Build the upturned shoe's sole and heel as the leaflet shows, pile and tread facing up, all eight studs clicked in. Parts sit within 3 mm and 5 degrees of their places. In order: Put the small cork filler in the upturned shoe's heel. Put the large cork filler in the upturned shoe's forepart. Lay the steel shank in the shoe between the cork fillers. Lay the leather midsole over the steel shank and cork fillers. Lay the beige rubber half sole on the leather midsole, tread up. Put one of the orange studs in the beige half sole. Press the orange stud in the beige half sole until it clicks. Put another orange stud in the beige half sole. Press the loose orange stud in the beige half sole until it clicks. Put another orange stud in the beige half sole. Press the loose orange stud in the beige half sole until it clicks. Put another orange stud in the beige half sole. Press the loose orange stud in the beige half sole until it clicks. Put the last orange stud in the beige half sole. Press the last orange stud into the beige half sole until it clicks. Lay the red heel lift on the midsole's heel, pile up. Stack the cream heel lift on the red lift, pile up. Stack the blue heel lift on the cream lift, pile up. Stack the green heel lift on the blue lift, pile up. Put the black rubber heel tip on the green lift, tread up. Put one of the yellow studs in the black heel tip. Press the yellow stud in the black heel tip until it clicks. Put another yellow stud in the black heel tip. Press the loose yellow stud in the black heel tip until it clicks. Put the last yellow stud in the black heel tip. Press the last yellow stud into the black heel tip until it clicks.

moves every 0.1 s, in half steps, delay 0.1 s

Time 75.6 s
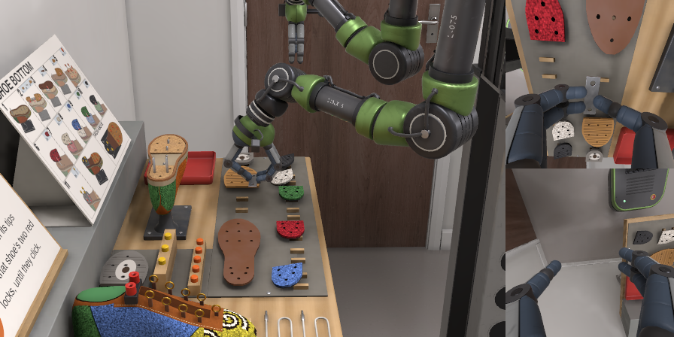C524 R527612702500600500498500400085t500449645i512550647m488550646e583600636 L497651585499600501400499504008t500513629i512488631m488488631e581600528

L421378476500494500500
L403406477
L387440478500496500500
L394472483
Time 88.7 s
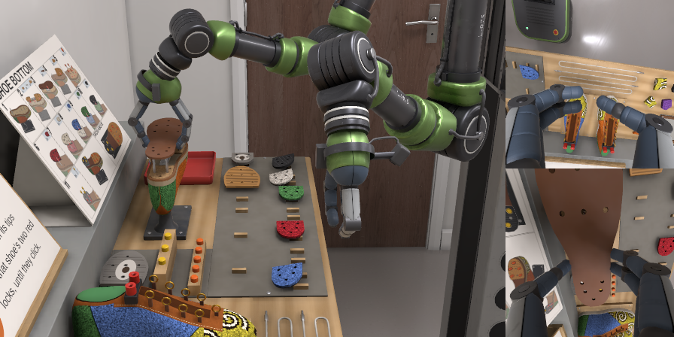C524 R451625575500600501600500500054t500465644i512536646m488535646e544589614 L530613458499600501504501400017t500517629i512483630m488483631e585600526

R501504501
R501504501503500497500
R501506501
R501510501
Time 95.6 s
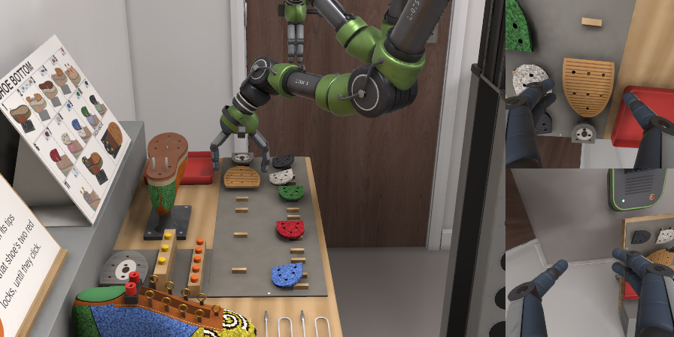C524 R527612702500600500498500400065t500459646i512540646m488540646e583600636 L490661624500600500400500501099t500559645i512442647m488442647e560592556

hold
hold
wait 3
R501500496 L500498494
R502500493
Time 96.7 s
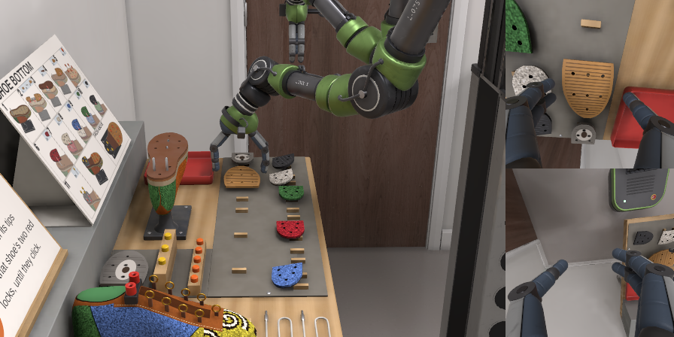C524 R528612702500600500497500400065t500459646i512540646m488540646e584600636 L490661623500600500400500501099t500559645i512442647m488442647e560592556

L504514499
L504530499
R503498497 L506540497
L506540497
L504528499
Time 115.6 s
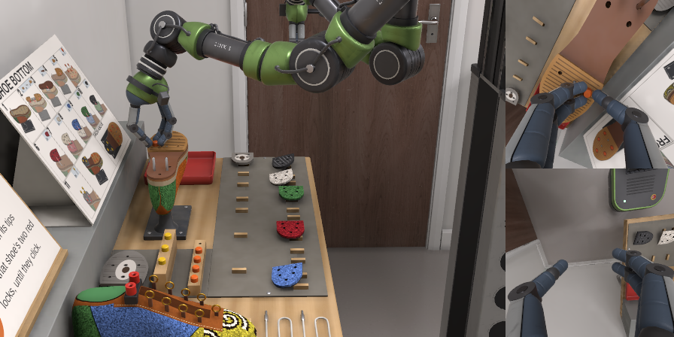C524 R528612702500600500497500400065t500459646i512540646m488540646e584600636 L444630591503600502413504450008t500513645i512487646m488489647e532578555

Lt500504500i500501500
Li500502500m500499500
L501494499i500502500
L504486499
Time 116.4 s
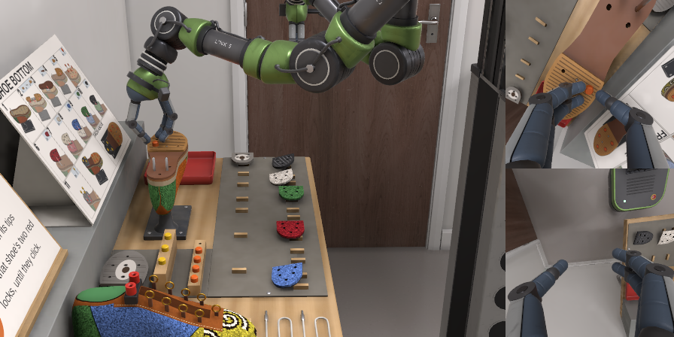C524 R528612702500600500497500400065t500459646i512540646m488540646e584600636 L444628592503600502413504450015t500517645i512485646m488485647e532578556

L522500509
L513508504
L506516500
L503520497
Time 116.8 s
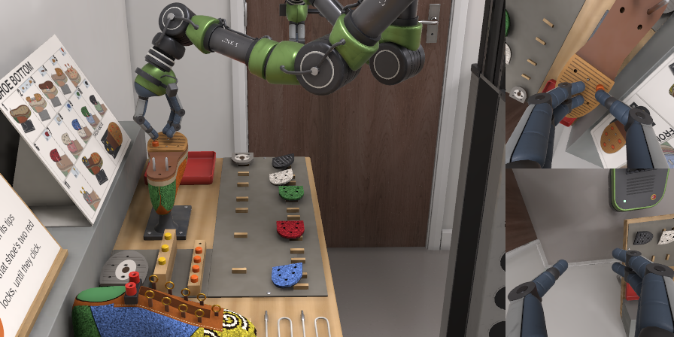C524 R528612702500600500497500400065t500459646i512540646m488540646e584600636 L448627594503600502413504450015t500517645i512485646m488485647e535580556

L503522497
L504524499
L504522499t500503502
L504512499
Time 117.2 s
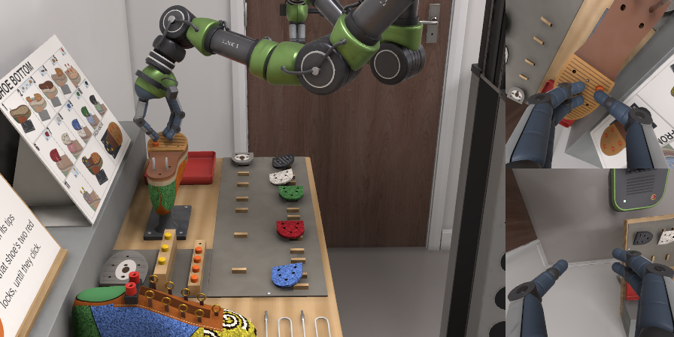C524 R528612702500600500497500400065t500459646i512540646m488540646e584600636 L447628594502600502413503450012t500514644i512485646m488485647e535580556

L507500499t500504503
L501490496t500505503
L493488490
L483490486t500504502
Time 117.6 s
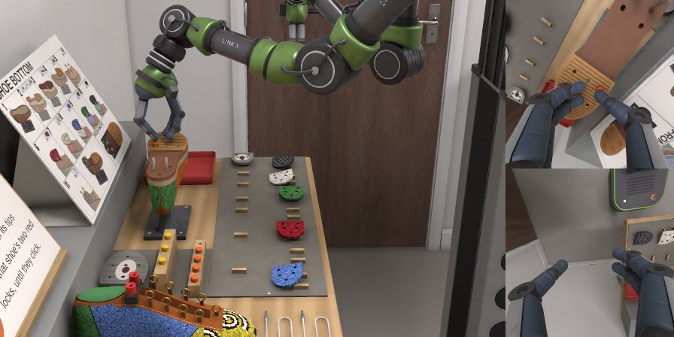C524 R528612702500600500497500400065t500459646i512540646m488540646e584600636 L448628594503600502413503450014t500516645i512485646m488485647e535580556

L478496483t500502501
L480506486499500504500t500499499
L490520490496500510500
L497526494493500513500t500498499
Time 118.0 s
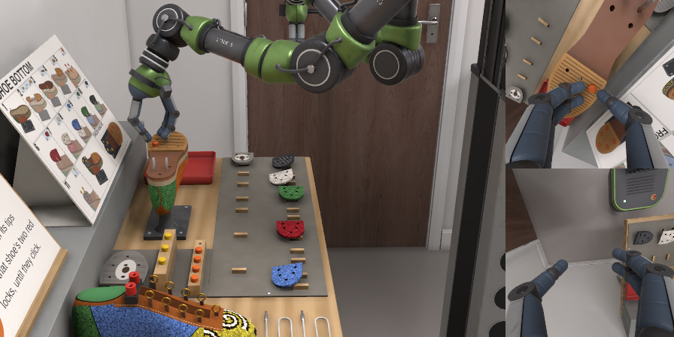C524 R528612702500600500497500400065t500459646i512540646m488540646e584600636 L444627592503600502413504450017t500519647i512485646m488485647e532579556

hold
hold
hold
Lm500499500
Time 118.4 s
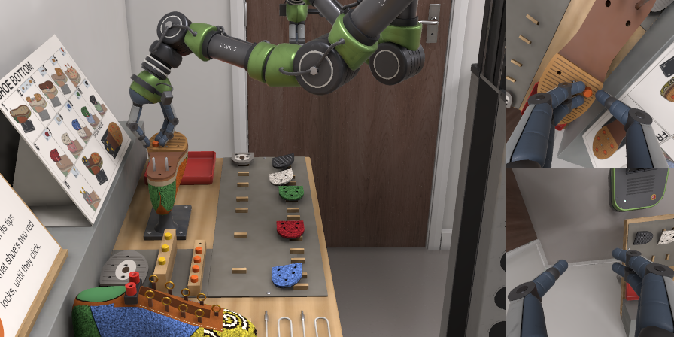C524 R528612702500600500497500400065t500459646i512540646m488540646e584600636 L444631592498600499413498450015t500517646i512485646m488485647e534580556

hold
Lt500495499i500503500m500504500
Lt500494499i500504500
Lt500499499
Lt500502500i500504500m500505500
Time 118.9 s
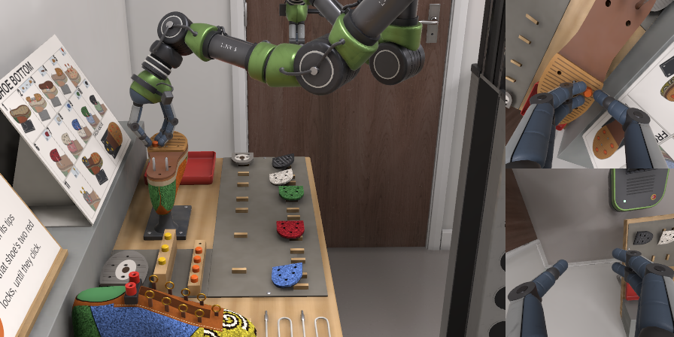C524 R528612702500600500497500400065t500459646i512540646m488540646e584600636 L444631592498600499413497450009t500513645i512487646m488486647e534580556

Li500504500m500505500
Li500502500m500505500
Li500499500m500506500
Lm500506500
Li500501499m500502499
Lt500497499i500504499m500503498
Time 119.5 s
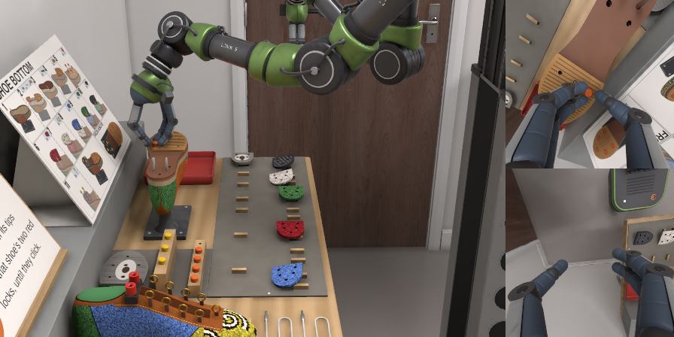C524 R528612702500600500497500400065t500459646i512540646m488540646e584600636 L444630592498600499413498450009t500515645i512488647m488491647e534580556

Lt500496499i500505499m500503498
Li500504499
hold
hold
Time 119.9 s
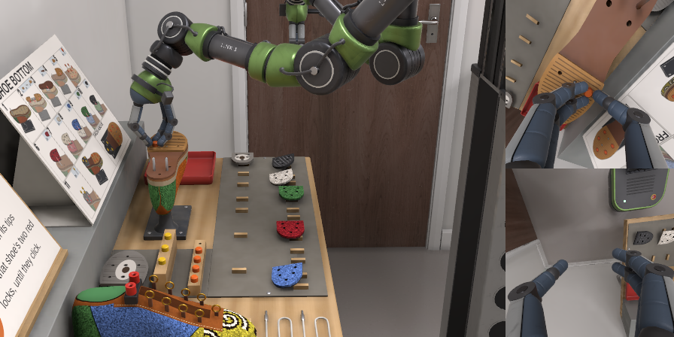C524 R528612702500600500497500400065t500459646i512540646m488540646e584600636 L444631592498600499413498450004t500512644i512490646m488493646e534580556

Li500504499
hold
L500496497
hold
L500494497
Lm500502499
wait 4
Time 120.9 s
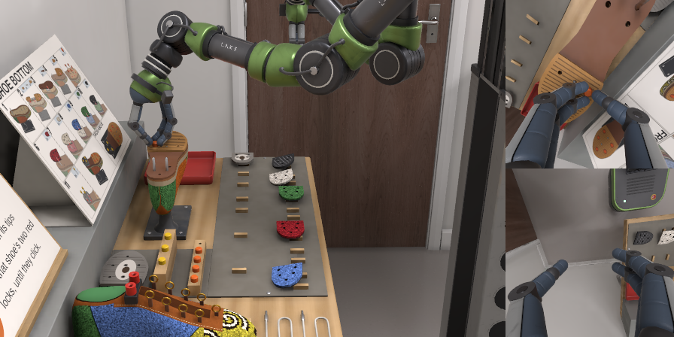C524 R528612702500600500497500400065t500459646i512540646m488540646e584600636 L444630592498600499413497450003t500512644i512490647m488493646e534580556

L501496499t500501500i500501499m500499500
Lt500503501i500498500m500495501
Lt500505501i500495500m500492501
Li500495500m500492501
L503498497i500495500
Li500498500
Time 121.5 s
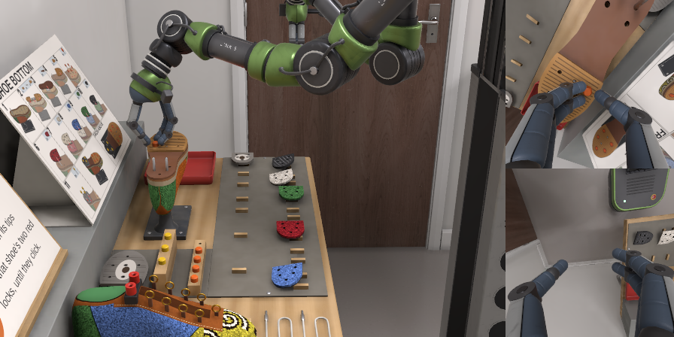C524 R528612702500600500497500400065t500459646i512540646m488540646e584600636 L443630592498600499413497450013t500516645i512486646m488486647e534579556

hold
L503494497
L503468497
L507442490
L522436459
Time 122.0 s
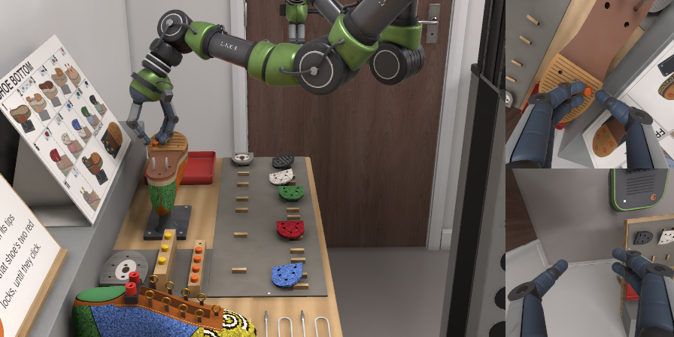C524 R528612702500600500497500400065t500459646i512540646m488540646e584600636 L444629592498600499413497450015t500517645i512484646m488484647e534580556

L540448423501504499500
L556472391501506496500
L562486374501508496500
L566496370501508496500
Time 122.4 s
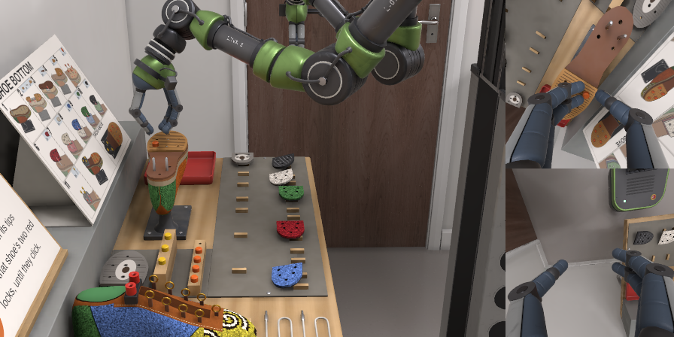C524 R528612702500600500497500400065t500459646i512540646m488540646e584600636 L448620583498600499413498452015t500517645i512484646m488484647e539584550

L566500370501506496500
L566502370501506496500
L566504370501506496500
L564512371500508497500
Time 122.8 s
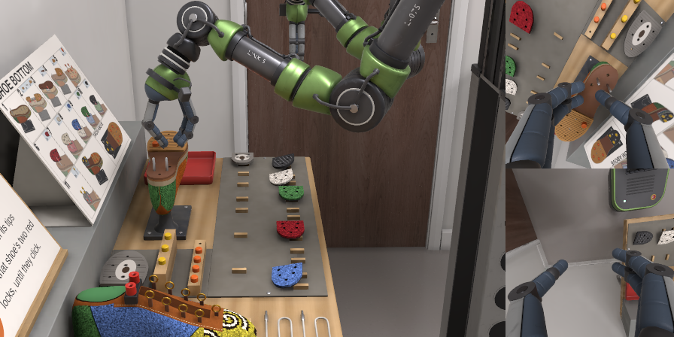C524 R528612702500600500497500400065t500459646i512540646m488540646e584600636 L458620562500600501411500455015t500517645i512484646m488484647e550593539

L562524377500508497500
L548556395500508497500
L533590419500506497500
L518618444500506497500
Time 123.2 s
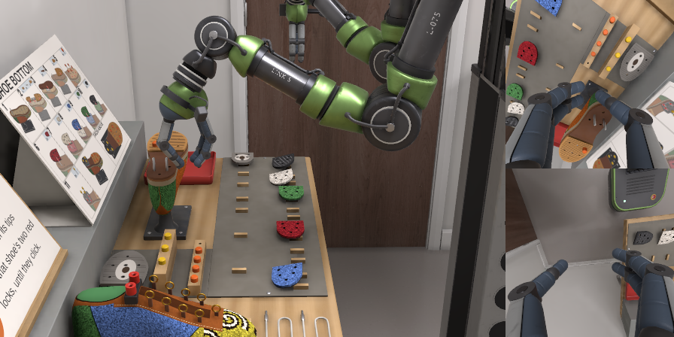C524 R528612702500600500497500400065t500459646i512540646m488540646e584600636 L468624543501600501409502459015t500517645i512484646m488484647e562598530

L509632463500504497500
L505636476500504497500
L503632483
L503612489
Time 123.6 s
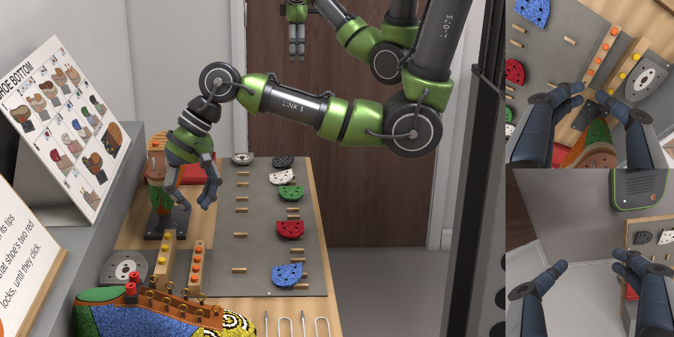C524 R528612702500600500497500400065t500459646i512540646m488540646e584600636 L470643535504600501408504462015t500517645i512484646m488484647e569599527

L504586493501502501500
L503552497
hold
hold
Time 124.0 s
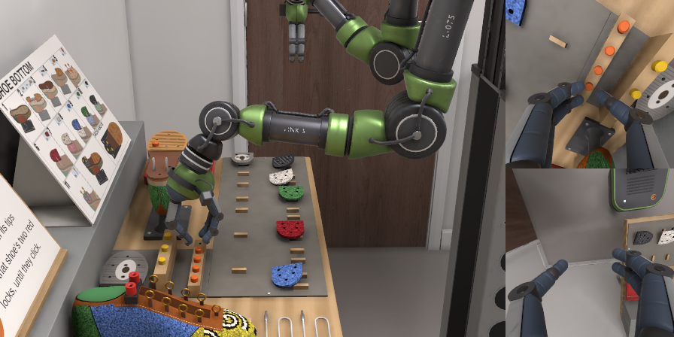C524 R528612702500600500497500400065t500459646i512540646m488540646e584600636 L470659534504600502407505463015t500517645i512484646m488484647e570599527

hold
hold
L501508499
L501516499
L501522499
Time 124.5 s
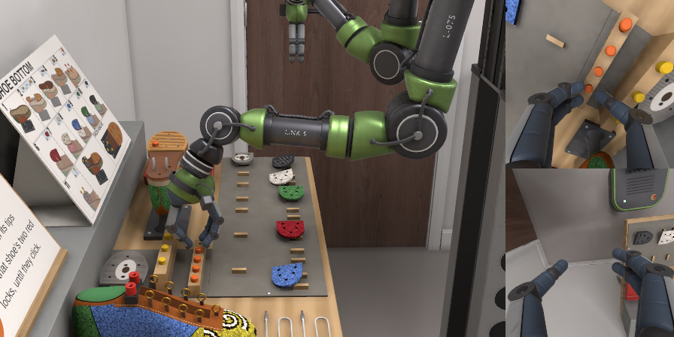C524 R528612702500600500497500400065t500459646i512540646m488540646e584600636 L470660534504600502407504463015t500517645i512484646m488484647e570599527

L501522499
L503516500
hold
L503504500
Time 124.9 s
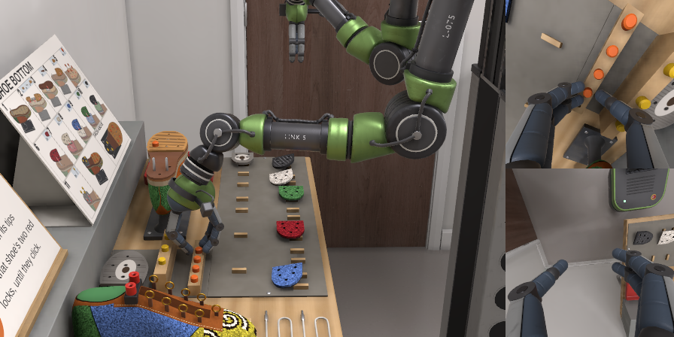C524 R528612702500600500497500400065t500459646i512540646m488540646e584600636 L470664534504600502407504463015t500517645i512484646m488484647e569599527

hold
hold
Lt500496500i500504500m500504500
Lt500495500i500505500
hold
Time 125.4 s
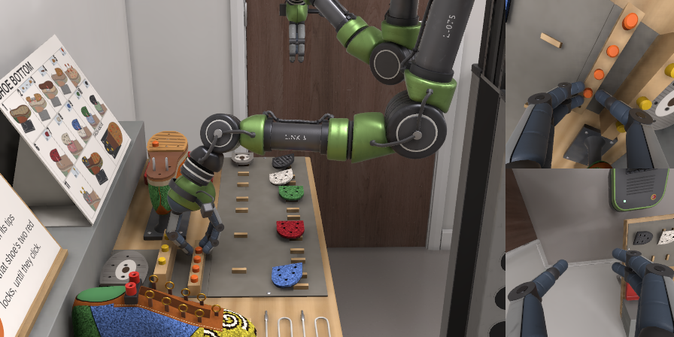C524 R528612702500600500497500400065t500459646i512540646m488540646e583600636 L470664534504600502407504463014t500516645i512485647m488485646e569599527

Lt500495500i500505500m500505500
Lt500495500i500500499
Lt500499500i500500499m500505500
Lt500501500i500500499m500505500
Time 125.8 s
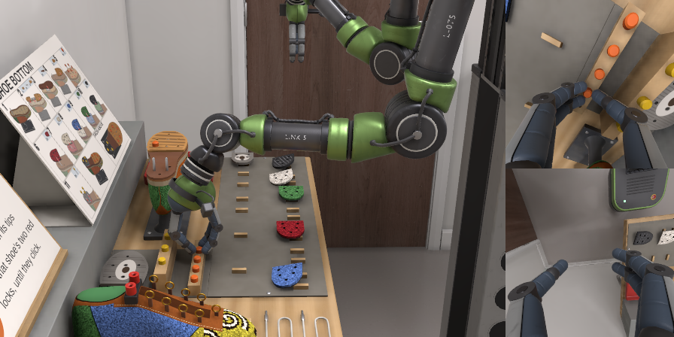C524 R528612702500600500497500400065t500459646i512540646m488540646e583600636 L470664534504600502407504463007t500511646i512487647m488487647e569599527

Lm500505500
Lm500506500
hold
Lm500506499
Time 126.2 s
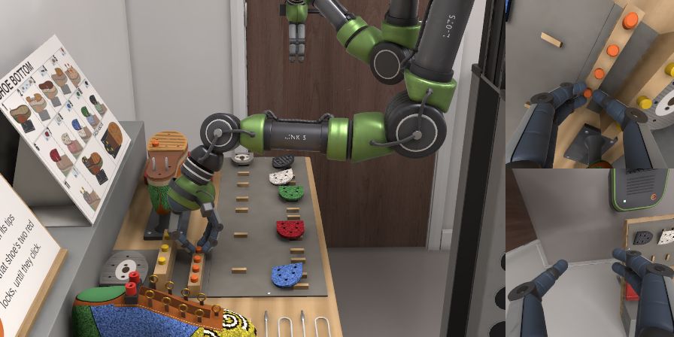C524 R528612702500600500497500400065t500459646i512540646m488540646e583600636 L470664534504600502407504463007t500512646i512487646m488489647e569599527

Lt500497499i500501500m500503499
Lt500495498i500503499m500504498
hold
hold
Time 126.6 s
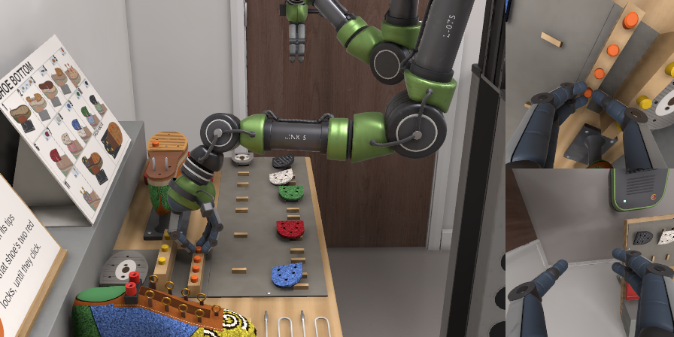C524 R528612702500600500497500400065t500459646i512540646m488540646e583600636 L470664534504600502407504463005t500511646i512488646m488490647e569599527

L501500499
L503496497
L503488497
L503480497
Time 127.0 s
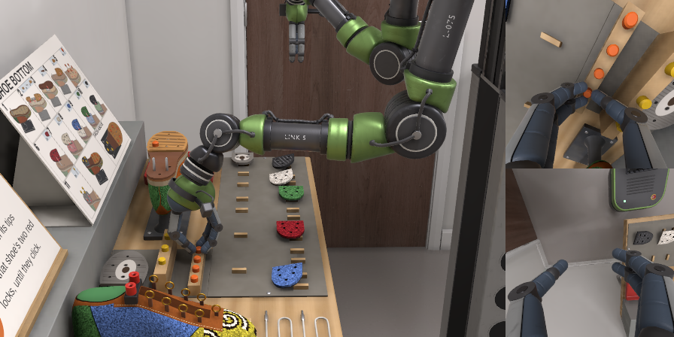C524 R528612702500600500497500400065t500459646i512540646m488540646e583600636 L470664534504600502407504463004t500511645i512488646m488491646e569599527

L503480500
hold
hold
hold
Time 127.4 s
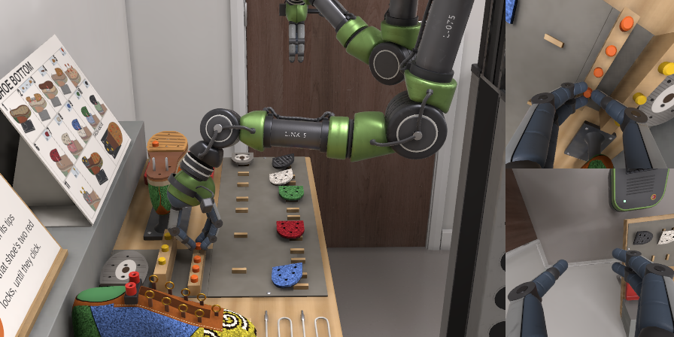C524 R528612702500600500497500400065t500459646i512540646m488540646e584600636 L470661534504600502407504463004t500511645i512488646m488491646e570599527

hold
L501474499
L501446499
L501406499
L501378499
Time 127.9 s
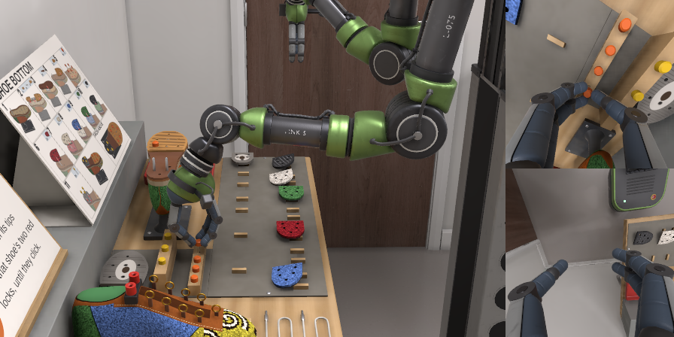C524 R528612702500600500497500400065t500459646i512540646m488540646e584600636 L470658534504600502407504463004t500511645i512488646m488491646e570599527

L503360500
L501354501
L498354510499500499500
L492360527499498499500
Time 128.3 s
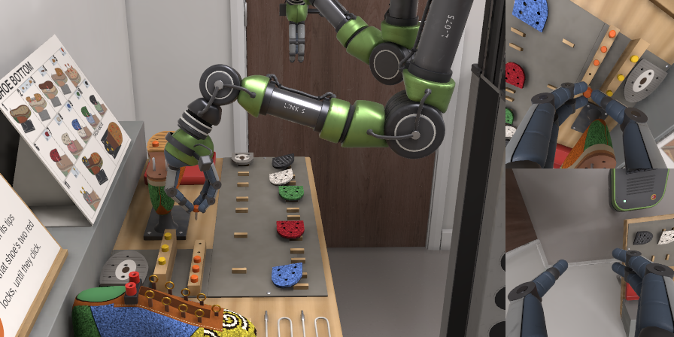C524 R528612702500600500497500400065t500459646i512540646m488540646e584600636 L470638534503600502407504463004t500511645i512488646m488491646e568599527

L479384559499496499500
L466414591500494497500
L456450618501494499500
L451476631501492499500
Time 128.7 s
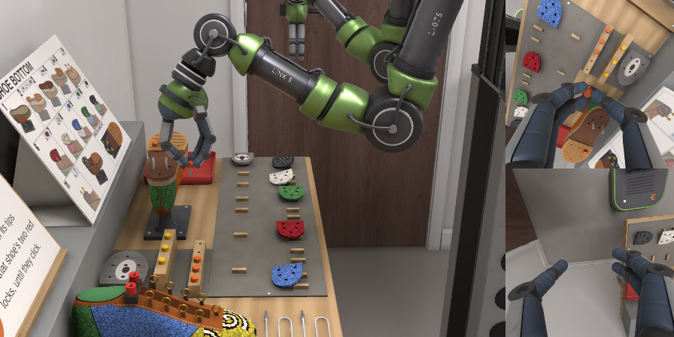C524 R528612702500600500497500400065t500459646i512540646m488540646e584600636 L467619541504600501408504461004t500511645i512488646m488491646e559597530

L448492636500492500500
L448498639500492500500
L448500639500492500500
L450500638501492501500
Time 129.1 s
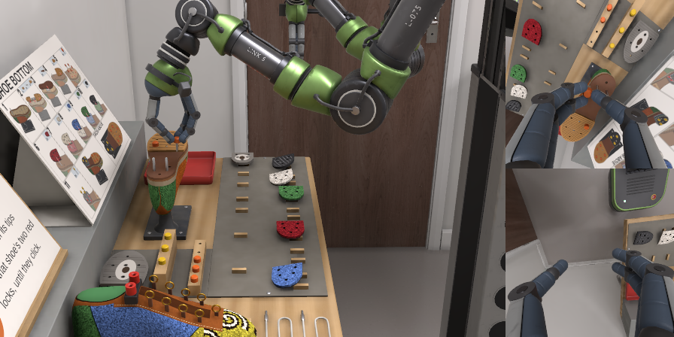C524 R528612702500600500497500400065t500459646i512540646m488540646e584600636 L458616562504600501410505457004t500511645i512488646m488491646e547591540

L450500638501492501500
L450502638501492501500
L451510631501492501500
L456520618501492501500
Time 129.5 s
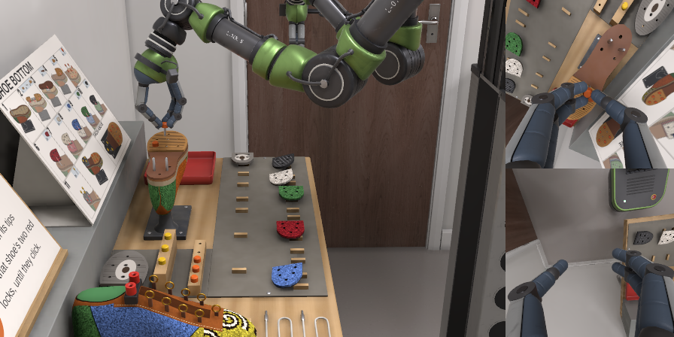C524 R528612702500600500497500400065t500459646i512540646m488540646e584600636 L450616585504600502412505453004t500511645i512488646m488491646e536582552

L469536583
L484546546
L495538515
L501522501
